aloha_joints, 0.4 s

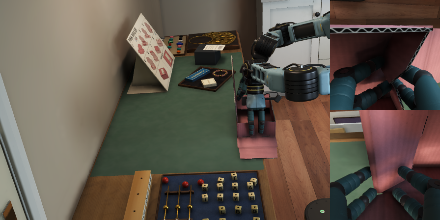R joints 66 37 -69 118 53 -98 -16, 474 -104 870, 39 -2 -92, 5 100 0, 34, tips 18 -24 132, 19 26 132, -19 19 131, -19 -21 131. L joints 91 16 -102 92 84 -95 -16, 447 75 821, 3 32 -95, 3 95 32, 0, tips 17 7 131, 19 -8 131, -19 3 124, -19 15 133. Torso joints 606. Base. Camera 585 1425 1640, 12 -88 -46, -99 -7 -11
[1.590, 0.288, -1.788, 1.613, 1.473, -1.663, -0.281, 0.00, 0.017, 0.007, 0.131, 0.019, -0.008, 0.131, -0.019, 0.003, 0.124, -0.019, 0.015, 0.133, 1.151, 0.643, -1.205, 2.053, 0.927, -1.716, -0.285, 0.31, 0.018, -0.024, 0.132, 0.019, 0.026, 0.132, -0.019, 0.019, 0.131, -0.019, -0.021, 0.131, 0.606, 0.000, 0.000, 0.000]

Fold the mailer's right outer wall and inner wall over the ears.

[1.575, 0.293, -1.796, 1.605, 1.472, -1.647, -0.296, 0.00, 0.018, -0.004, 0.126, 0.019, 0.007, 0.123, -0.019, 0.006, 0.124, -0.019, -0.007, 0.124, 1.069, 0.718, -1.332, 2.204, 0.588, -1.616, -0.169, 0.28, 0.018, -0.023, 0.131, 0.019, 0.024, 0.131, -0.019, 0.010, 0.131, -0.019, -0.020, 0.132, 0.604, 0.000, 0.000, 0.001]
